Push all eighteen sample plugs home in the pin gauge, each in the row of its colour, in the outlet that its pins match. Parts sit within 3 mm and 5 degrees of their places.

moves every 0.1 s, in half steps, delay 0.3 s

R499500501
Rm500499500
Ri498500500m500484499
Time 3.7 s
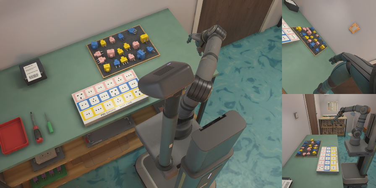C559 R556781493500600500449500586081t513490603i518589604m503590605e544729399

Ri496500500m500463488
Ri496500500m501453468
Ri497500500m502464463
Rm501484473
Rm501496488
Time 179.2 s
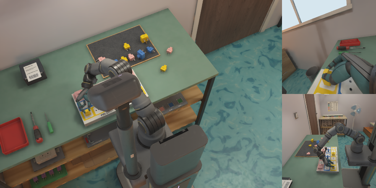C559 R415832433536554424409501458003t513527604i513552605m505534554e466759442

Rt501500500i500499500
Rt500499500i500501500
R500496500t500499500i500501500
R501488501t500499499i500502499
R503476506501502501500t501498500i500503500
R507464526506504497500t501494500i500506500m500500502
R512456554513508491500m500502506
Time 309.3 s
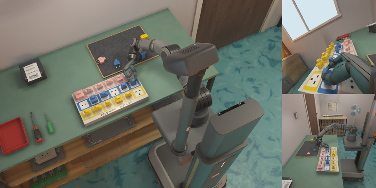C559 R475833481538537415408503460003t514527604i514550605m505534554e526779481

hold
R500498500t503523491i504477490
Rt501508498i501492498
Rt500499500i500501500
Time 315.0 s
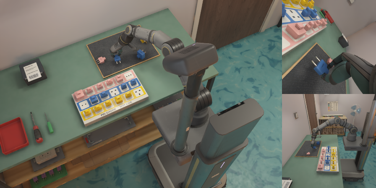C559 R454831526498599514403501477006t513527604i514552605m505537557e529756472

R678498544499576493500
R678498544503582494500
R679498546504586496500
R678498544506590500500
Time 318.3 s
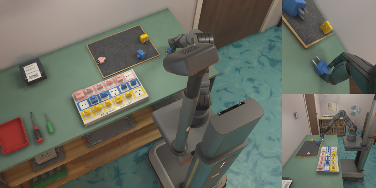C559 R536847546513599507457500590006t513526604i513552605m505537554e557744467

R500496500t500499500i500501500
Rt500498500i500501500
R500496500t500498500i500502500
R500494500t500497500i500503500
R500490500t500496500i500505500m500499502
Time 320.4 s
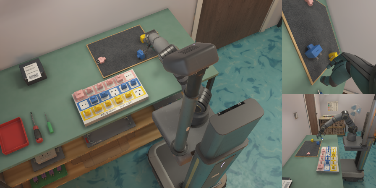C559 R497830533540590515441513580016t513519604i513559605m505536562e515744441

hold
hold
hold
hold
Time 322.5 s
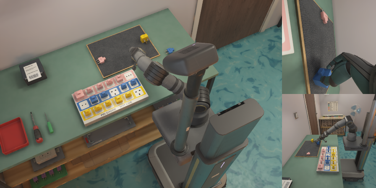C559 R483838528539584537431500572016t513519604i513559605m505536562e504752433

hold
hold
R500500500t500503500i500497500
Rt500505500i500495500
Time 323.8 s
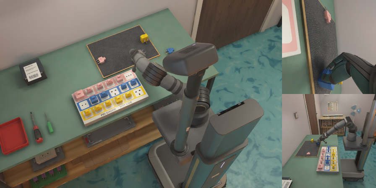C559 R482841528539585537431500572006t513526604i513551605m505537562e503753433

R501428501t503531485
R499412496497498503500m500500497
R495410488491496502500
R487424471477488505500
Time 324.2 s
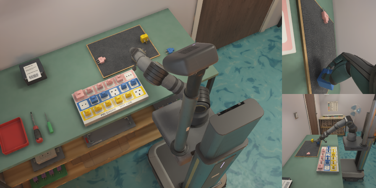C559 R483836528538585537431500572004t513527604i513551605m506537559e505751433

R477440456460478507500m500500498
R466454436443468509500e597446553
R456462421432458511500e582464558
R445464407421452515500t505531485m500500498e554486556
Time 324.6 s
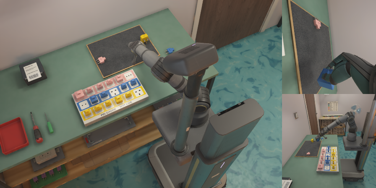C559 R481823525536587533428504569004t512527604i513551605m506537556e513743432

R438468399416448517500e525504558
R436470396411446518500e500522562
R436474394410446520500e480538567
R434480392407446520500
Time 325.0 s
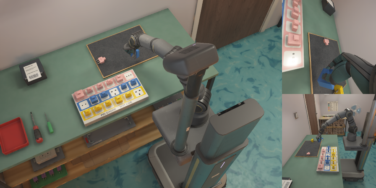C559 R474818512527596505415521548004t512527604i513551605m506537554e526736440

R434486392407446520500
R434492392407446517500
R436500394408448518500
R438510399414450516500
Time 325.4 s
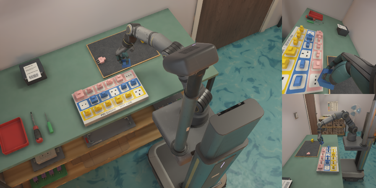C559 R462814491523589461403526503004t512527604i513551605m506537553e523743453

R444522408421456515500
R458542430439466510500
R473558452457478506500
R488558475
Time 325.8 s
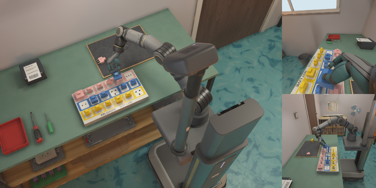C559 R453813476530569434405513470004t512527604i513551605m506537553e517755461

R495546488489496502500
R500528497
hold
hold
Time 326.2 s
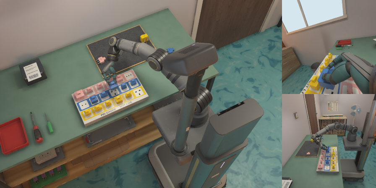C559 R449821468537554424410501456004t512527604i513551605m506537553e510772467

hold
hold
hold
hold
hold
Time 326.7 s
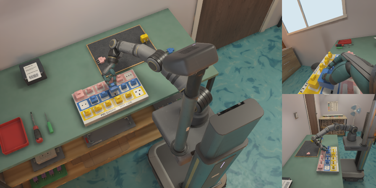C559 R449824467537553424410500457004t512527604i513551605m506537553e510774468

R501496499
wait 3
R501498501
hold
Rt506531484m499497500
hold
hold
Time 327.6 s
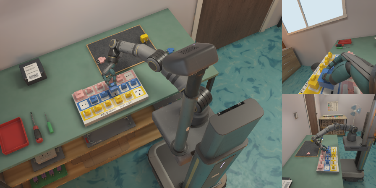C559 R449823467537553424410500457004t512527604i513551605m506537553e510774467

hold
hold
Rt503530485
hold
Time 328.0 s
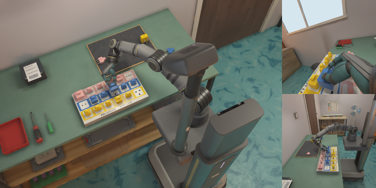C559 R449823467537553424410500457003t514527604i513551605m505534553e510774467

hold
hold
hold
R501502501
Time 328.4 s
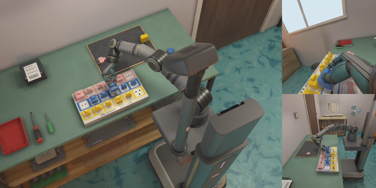C559 R449823467537553424410500457003t514527604i513551605m505534553e510774467

R503506500500498503500
R503510500501498504500
R503512500501498507500
R501512499
R501512499
R500510500
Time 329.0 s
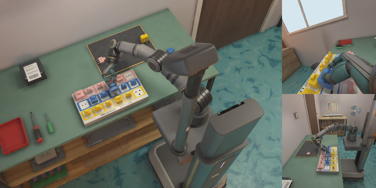C559 R449824467537554424410499456003t514527604i513551605m505534553e509775468

R501510501
R501510501
R501510501
R501510501
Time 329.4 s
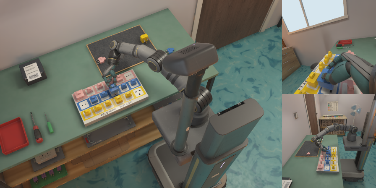C559 R449826467536555424410497456003t514527604i513551605m505534553e509775468

R501510501
R503510500
R503512500
hold
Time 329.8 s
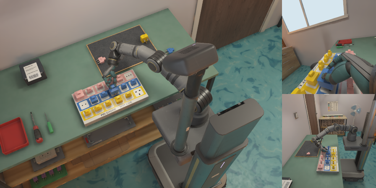C559 R449828467536555424410497456003t514527604i513551605m505534553e509777468

hold
hold
R500504500
R501508501
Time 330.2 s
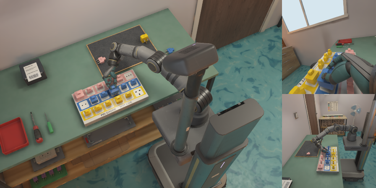C559 R449830467536555424410497456003t514527604i513551605m505534553e509778468

R501516501
R501520501
R503524500
R503526500
R504528502
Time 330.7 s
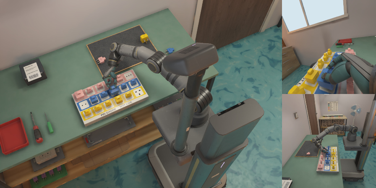C559 R449831467536555424410497456003t514527604i513551605m505534553e509778468

R503528503
hold
R503514500
R503508500
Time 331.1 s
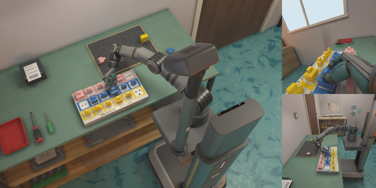C559 R449833467535555424411496456003t515527604i514551605m505534553e509781469

R501500499i502480491
R501496499i502481492
R501494499
hold
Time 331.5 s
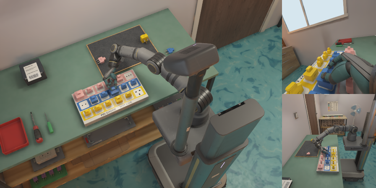C559 R448833467535555424411496456003t516527604i515551605m505534553e509781469

R499494499
R499494499
hold
hold
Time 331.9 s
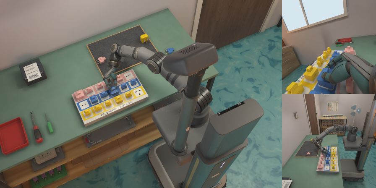C559 R449833468536555424410497456002t515528604i516553606m505534553e509780469

Rt501516494i501489496
R499496499t501500500i500499500
Rt500499500i500501500
R500494497t500499500i500502500
R501486499t500500499i500502500
R504476502t500499499i500503500
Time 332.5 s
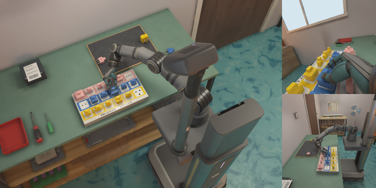C559 R449833467536555424410497456005t515526604i516553606m505534553e509779469

R519464515499506496500t500494500i499505500m500501504
R538458533499516490500t499493500i498504500m500500505e523446501
R569464561498530483500t498495501i497503500m501500505
R599476586497542476500m501501504
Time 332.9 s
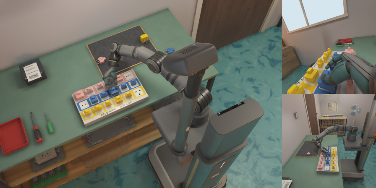C559 R449830468536555424410498456010t514523604i516557606m505534554e509777469

R622488605497552473500t499500500m500502504
R633494614497556473500m500502503
R639496617497556476500
R640496619498556480500m500501501
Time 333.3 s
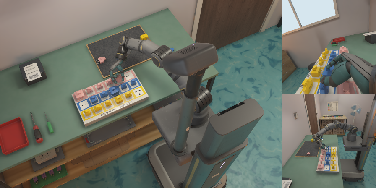C559 R462825479526550417404508475017t513518605i513560606m505535560e517766471

R642496617501554483500e570478523
R642496617504556486500e567484520
R642498615508556490500e566488519
R640498616510558493500
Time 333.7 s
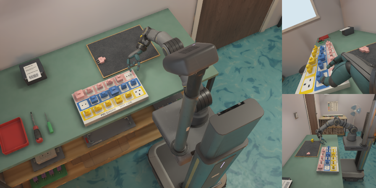C559 R483825498504547412402519506017t513519604i513560606m505536562e530760475

R640498613516558497500
R640498613520560498500
R640498610526562498500
R640500610528566499500
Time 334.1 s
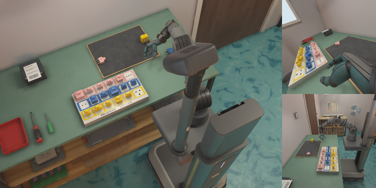C559 R502824514482551416409523533017t513519604i513560606m505536562e538759478

R639502609533568500500
R635504604535568500500e552494498
R617514591534562499500
R596522573528552499500
